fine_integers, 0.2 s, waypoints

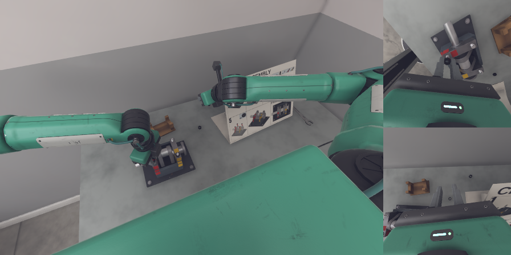R 561 -262 220, 69 11 -71, 16 -99 1, 25. L 401 14 146, 0 0 -100, 78 -62 0, 16. Base. Head -22 54. Camera 123 -29 684, 54 -22 -81, -37 -93 0
56064,-26219,21977,-28503,-2266,-11655,2512,40146,1420,14551,-28258,-13677,56,1599,0,0,0,-3841,9423

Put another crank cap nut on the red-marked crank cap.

56038,-26261,21957,-28497,-2264,-11656,2512,40202,1300,13101,-28296,-13603,16,0,0,-2,1,-3852,9415
